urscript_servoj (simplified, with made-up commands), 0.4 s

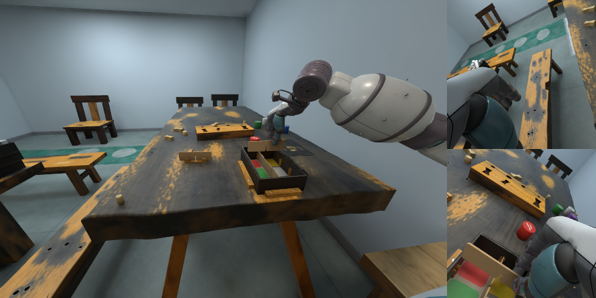R joints 9 89 51 121 70 -90 52, 596 -539 1110, 3 -2 -100, 89 -45 4, 0, tips 22 47 152, 30 65 154, 5 65 154. L joints 150 58 -74 111 87 -99 53, 650 251 1286, 0 0 -100, -100 0 0, 119, tips 21 14 152, 30 -130 154, 6 -130 154. Torso joints 340. Base. Head -34 24. Camera 239 -52 1324, 76 -51 -41, -56 -83 0
right: servoj([0.1519, 1.5477, 0.8839, 2.1084, 1.2250, -1.5721, 0.9132])
right: rq_move(255)
right: set_thumb([0.022, 0.047, 0.152])
right: set_index([0.030, 0.065, 0.154])
right: set_middle([0.005, 0.065, 0.154])
left: servoj([2.6175, 1.0080, -1.2935, 1.9438, 1.5266, -1.7209, 0.9196])
left: rq_move(0)
left: set_thumb([0.021, 0.014, 0.152])
left: set_index([0.030, -0.130, 0.154])
left: set_middle([0.006, -0.130, 0.154])
set_torso([0.340])
set_base([0.000, 0.000, 0.0000])
set_head([-0.5925, 0.4178])

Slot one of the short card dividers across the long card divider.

right: servoj([0.1474, 1.5408, 0.8779, 2.1044, 1.2299, -1.5480, 0.8785])
right: set_thumb([0.024, 0.067, 0.145])
right: set_index([0.029, 0.053, 0.149])
right: set_middle([0.006, 0.057, 0.151])
set_base([0.000, 0.000, -0.0002])
